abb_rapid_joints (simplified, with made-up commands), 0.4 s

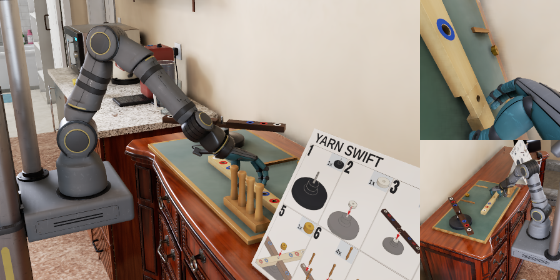R joints 12 16 -28 122 105 19 -143, 455 -257 31, 13 -37 -92, 99 6 12, 48, tips 13 9 104, 18 69 106, 3 69 106. Torso joints 592. Base. Camera -118 -1275 565, 38 86 -33, 91 -41 -2
MoveAbsJ [11.6,15.9,-27.9,122.4,105.4,18.9,-143.0], v10, fine, tool0;
g_MoveTo 47.6;
Set_thumb [12.8,9.2,104.4];
Set_index [18.2,69.2,105.6];
Set_middle [3.3,69.5,105.6];
Set_torso [591.9];
Set_base [0.0,0.0,0.0];

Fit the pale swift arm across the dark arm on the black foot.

MoveAbsJ [11.5,16.5,-28.0,122.6,107.7,19.3,-145.2], v20, fine, tool0;
g_MoveTo 44.0;
Set_thumb [12.3,12.7,104.4];
Set_index [17.2,66.2,105.6];
Set_middle [3.3,66.5,105.6];
